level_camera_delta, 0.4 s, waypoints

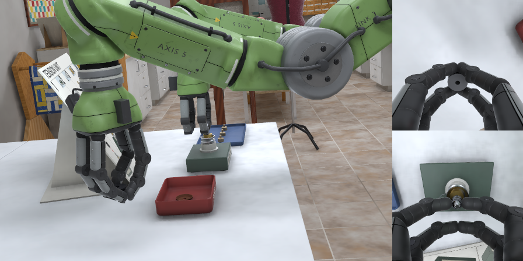R -23 279 1118, 0 100 0, -13 0 -99, 10, tips 19 -14 130, 18 13 130, -18 6 131, -18 -6 131. L -138 244 694, 0 100 0, 72 0 70, 0, tips 19 6 146, 18 -7 146, -18 -6 146, -18 6 146. Base. Camera 1262, -2 24 97, 99 10 0

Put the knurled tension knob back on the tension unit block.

R500497500500499501504t500498500i500503499m500503500r500497500 L521496566500513500501t499493497i500512495m500512495r500489495 B500501500
